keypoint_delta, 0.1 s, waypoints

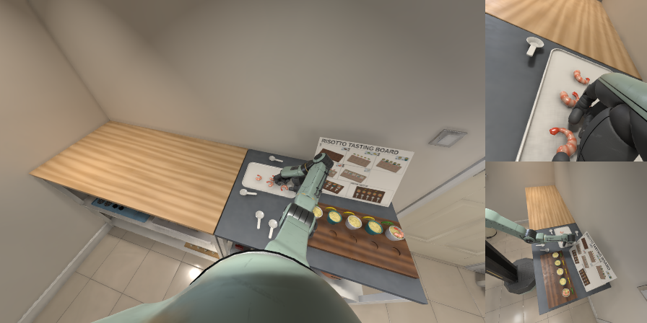R 238 774 517, -8 98 -16, -86 1 51, 27, tips 22 24 128, 22 88 130, 8 52 89, -13 49 79. Base. Camera 787, 0 73 68, 100 0 0

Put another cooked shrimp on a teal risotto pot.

R500508500496500502504500498t500501500m500500500r500500500 B500500500
